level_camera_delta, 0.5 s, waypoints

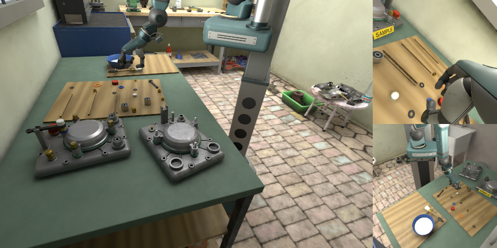R -219 333 846, -4 100 -1, -96 -4 -27, 15, tips 17 26 106, 17 68 108, 6 43 74. Base. Camera 1251, 3 59 81, 100 -6 0

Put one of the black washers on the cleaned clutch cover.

R494577529500507500500t500500501i500499500m500500500 B499500500
